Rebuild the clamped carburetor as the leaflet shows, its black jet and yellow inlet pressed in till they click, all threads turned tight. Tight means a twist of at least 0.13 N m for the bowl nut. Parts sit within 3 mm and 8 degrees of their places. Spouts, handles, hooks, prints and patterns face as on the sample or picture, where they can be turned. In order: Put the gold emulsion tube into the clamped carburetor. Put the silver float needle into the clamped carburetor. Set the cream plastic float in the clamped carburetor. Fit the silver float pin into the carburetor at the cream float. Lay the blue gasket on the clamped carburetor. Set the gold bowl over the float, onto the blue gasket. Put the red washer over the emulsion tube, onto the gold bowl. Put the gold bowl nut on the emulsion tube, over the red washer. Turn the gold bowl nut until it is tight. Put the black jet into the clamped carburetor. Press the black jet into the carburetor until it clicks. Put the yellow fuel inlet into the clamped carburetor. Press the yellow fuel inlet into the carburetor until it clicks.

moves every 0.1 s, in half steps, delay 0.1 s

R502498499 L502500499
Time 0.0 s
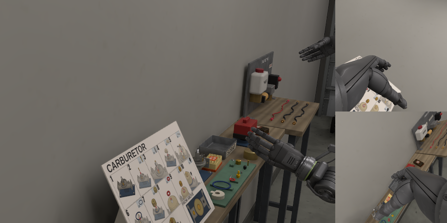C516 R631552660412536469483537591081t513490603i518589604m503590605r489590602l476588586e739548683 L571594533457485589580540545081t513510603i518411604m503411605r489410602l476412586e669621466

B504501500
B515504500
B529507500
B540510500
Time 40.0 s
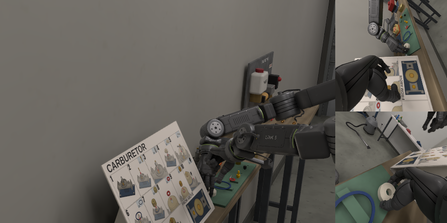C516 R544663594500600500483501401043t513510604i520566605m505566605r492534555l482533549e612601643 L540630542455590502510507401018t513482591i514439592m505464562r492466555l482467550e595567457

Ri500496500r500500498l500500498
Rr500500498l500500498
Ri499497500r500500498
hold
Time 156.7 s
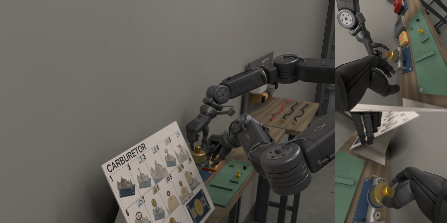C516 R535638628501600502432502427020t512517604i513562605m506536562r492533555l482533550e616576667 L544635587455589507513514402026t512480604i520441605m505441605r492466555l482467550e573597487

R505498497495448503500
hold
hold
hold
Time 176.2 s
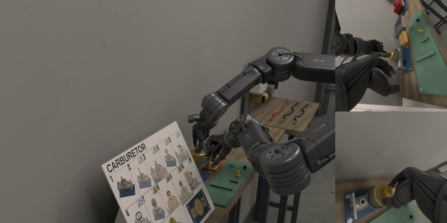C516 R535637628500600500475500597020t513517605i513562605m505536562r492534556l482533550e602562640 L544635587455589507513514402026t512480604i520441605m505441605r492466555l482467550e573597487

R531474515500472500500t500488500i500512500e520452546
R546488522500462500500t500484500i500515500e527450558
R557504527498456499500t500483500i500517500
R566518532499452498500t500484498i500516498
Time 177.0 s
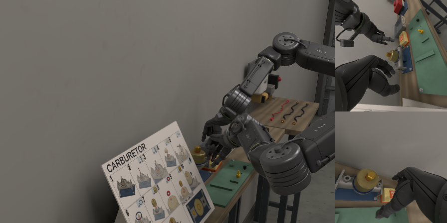C516 R549637635500600500438500578058t513491603i513587605m505537562r492533556l482533550e611552659 L544635587455589507513514402026t512480604i520441605m505441605r492466555l482467550e573597487

R569532529498448499500e568538593
R569532529498448499500e577552594
R568530531500450500500e584554589
R568530532500450500500e589554580
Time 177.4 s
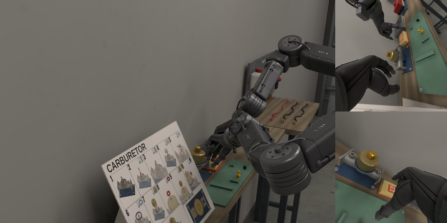C516 R561643640500600500416500554059t512490603i513587605m505537562r492533556l482533550e625558677 L544635587455589507512514402026t512480604i520441605m505441605r492466555l482467550e573597487

R568530532500450500500e592550571
R566530530500450500500e595544561 Le498502501
R562530529499450502500e591536552
R559526526499450502500e586530542
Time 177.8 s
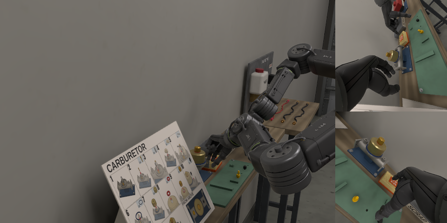C516 R571647645501600500405501531059t512490603i513587605m505537562r492533556l482533550e636564686 L544635587455589507512514402026t512480604i520441605m505441605r492466555l482467550e573597487

R553524524500450500500e578524533
R546520520500450500500e571520527
R539516518498454499500e559516519
R530512513498462499500e542510512
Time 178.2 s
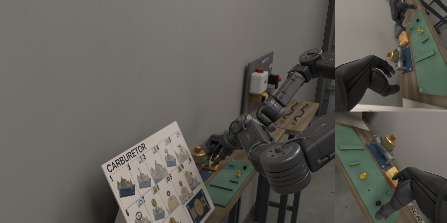C516 R579652649500600501400500503059t512490603i513587605m505537562r492533556l482533550e650569692 L544635588455589507512514402026t512480604i520441605m505441605r492466555l482467550e573597487

R520508510500472500500e529504508
R511504505499482502500
hold
R504500499500496500500
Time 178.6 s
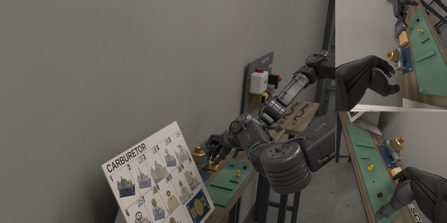C516 R583654651500600500401500484059t512490603i513587605m505537562r492533556l482533550e656570694 L544635588455589507513514402026t512480604i520441605m505441605r492466555l482467550e573597487

hold
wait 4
R501500498
hold
hold
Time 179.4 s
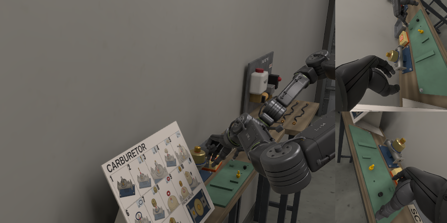C516 R583654651500600500402500483059t512490603i513587605m505537562r492533556l482533550e657570694 L544635588455589507513514402026t512480604i520441605m505441605r492466555l482467550e573597487

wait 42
Rm500500501
Ri502503499m500501510
Ri505503500m499512529
Ri506503500m499537539
Ri505502500m501548530
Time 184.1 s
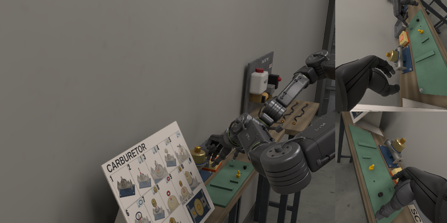C516 R583654651500600500402500483063t512490603i516588604m504542585r492533556l482533550e656570694 L544635588455589507513514402026t512480604i520441605m505441605r492466555l482467550e573597487

Rm501539512
Rm501521501
hold
hold
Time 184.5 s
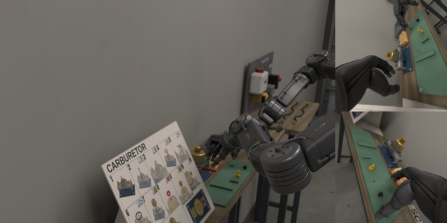C516 R583654651500600500402500483081t512490603i520589604m505590605r492533556l482533550e656570694 L544635588455589507513514402026t512480604i520441605m505441605r492466555l482467550e573597487

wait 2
Rt500508501i500494501m500497500
Rt500513501i500488501m500491500
R501500498t500515501i500486501m500488500
Rt500513500i500488500m500488500
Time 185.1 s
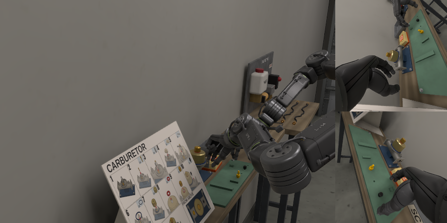C516 R583654651500600500402500483069t513500604i520579605m505584605r492533556l482533550e656570694 L544635588455589507513514402026t512480604i520441605m505441605r492466555l482467550e573597487

Rt500513500i500489500m500488500
Rt500514500i500489500m500488500
Rt500507500i500488500m500488500
Rt500504500i500495500m500489500
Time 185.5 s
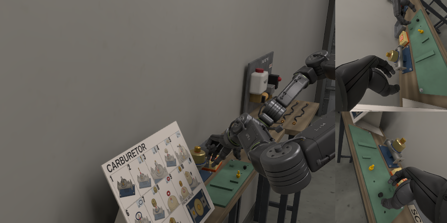C516 R583654651500600500402500483035t513517605i520563606m505566606r492533556l482533550e656570694 L544635588455589507513514402026t512480604i520441605m505441605r492466555l482467550e573597487

Rt500503500i500496500m500495500
Rt500501500
Rt500504499i500496499m500498499r500500499
Rt500502500i500499500m500498500r500501500
Rt500504499i500498499m500498499r500500499
R502500499t500499500i500501500m501500500r500500501
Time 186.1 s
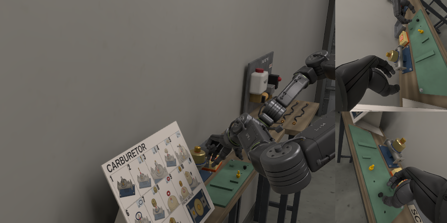C516 R583654651500600500402500483025t513521604i520558605m505559605r492534555l482533550e656570694 L544635588455589507513514402026t512480604i520441605m505441605r492466555l482467550e573597487

R502502499t500499500
Rm500500501
R502504499
Rr500500499
R502504499
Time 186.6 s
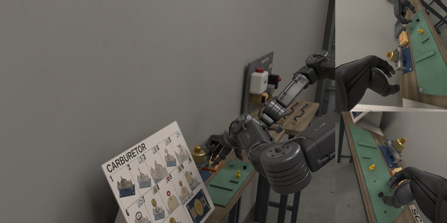C516 R583655651500600500402500483026t512520604i520558605m505559606r492534556l482533550e656571694 L544635588455589507513514402026t512480604i520441605m505441605r492466555l482467550e573597487

hold
R502504499
hold
R502504499
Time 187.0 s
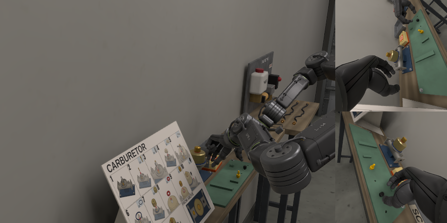C516 R583655651500600500402500483026t512520604i520558605m505559606r492534555l482533550e656571694 L544635588455589507513514402026t512480604i520441605m505441605r492466555l482467550e573597487

hold
R501504498
R501504498
hold
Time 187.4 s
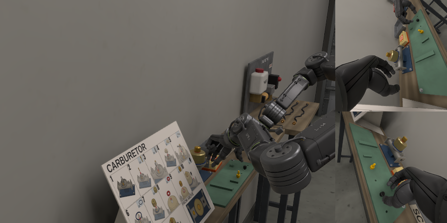C516 R583656651500600500402500483026t512520604i520558605m505559606r492534555l482533550e656572694 L544635588455589507513514402026t512480604i520441605m505441605r492466555l482467550e573597487

R502504499
hold
R502504499
hold
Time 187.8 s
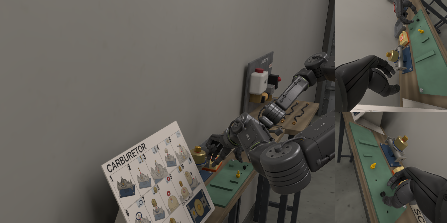C516 R583657651500600500402500483026t512520604i520558605m505559606r492534555l482533550e656572694 L544635588455589507513514402026t512480604i520441605m505441605r492466555l482467550e573597487

R501504498
hold
R502504501
R502506501
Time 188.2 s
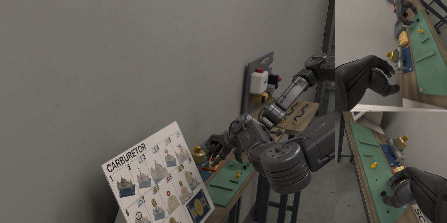C516 R583658651500600500402500483026t512520604i520558605m505559606r492534555l482533550e656573694 L544635588455589507513514402026t512480604i520441605m505441605r492466555l482467550e573597487

R502512499
R502518499
R502524499
R502524499
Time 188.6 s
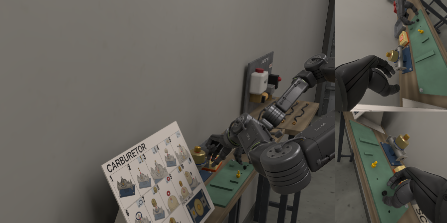C516 R583659651500600500402500483026t512520604i520558605m505559606r492534555l482533550e655574693 L544635588455589507513514402026t512480604i520441605m505441605r492466555l482467550e573597487

R502520499
R502514499
hold
hold
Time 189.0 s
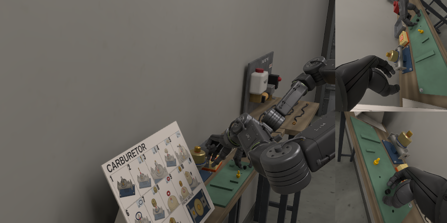C516 R583663651500600500402500483026t512520604i520558605m505559606r492534555l482533550e655577693 L544635588455589507513514402026t512480604i520441605m505441605r492466555l482467550e573597487

hold
Rt500502500i500497500m500496499
Rt500504500i500496500m500494499
Ri500496500
